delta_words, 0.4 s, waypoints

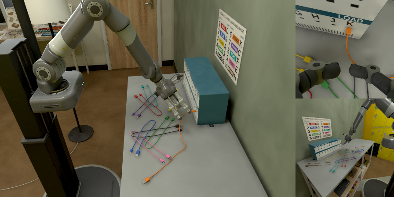R 131 757 1071, 54 84 8, 19 -3 -98, 13, tips 0 -19 158, 30 125 157, 0 17 160, -30 123 159. Base. Camera 893, -3 55 83, 100 5 0

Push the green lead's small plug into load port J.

R left 27 down 24 near 10 tipnear 3 ccw 24 tipleft 9 open 1t500500500i500500500m500500500r500503498 B500500500
